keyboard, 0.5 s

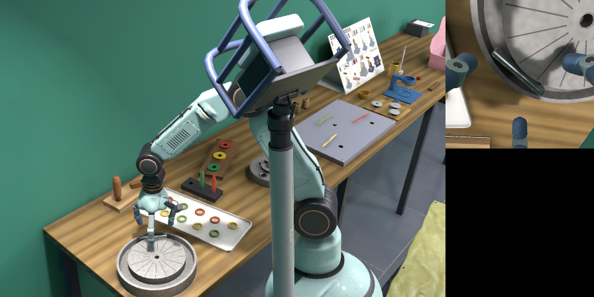R -167 1054 1173, 0 100 0, -87 0 -49, 91, tips 0 -54 147, 46 27 147, -46 27 146. Base. Camera 1140, 2 54 84, 100 -4 0

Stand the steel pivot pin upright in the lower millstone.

> a3 f1 w12 e20
